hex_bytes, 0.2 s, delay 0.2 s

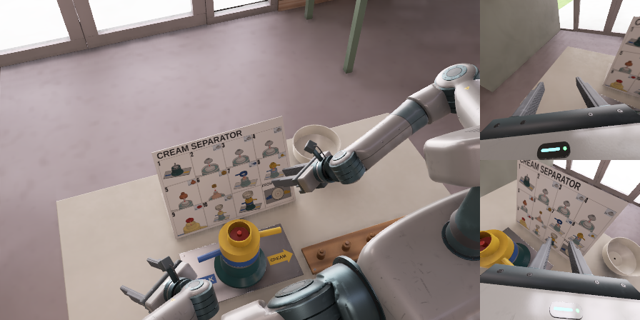R 106 1114 845, -57 71 42, 63 5 78, 42. L -269 1098 527, -66 57 49, 60 0 80, 82. Camera 2130, -1 77 63, 100 2 0

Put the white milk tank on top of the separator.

7FBA7286F78785288DABE8008018008008008005B1
